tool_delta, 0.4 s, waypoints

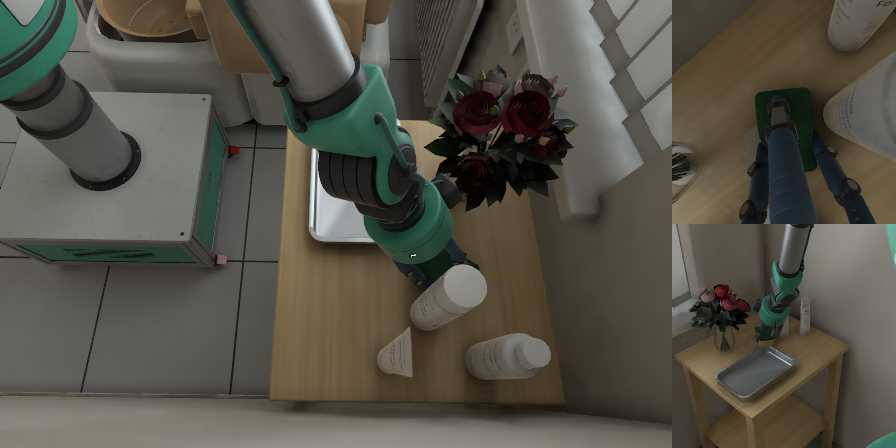R 181 627 176, 48 87 -13, 2 -15 -99, 57. Camera 655, 2 93 37, 100 -2 0

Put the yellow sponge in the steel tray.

R500476497512504478499
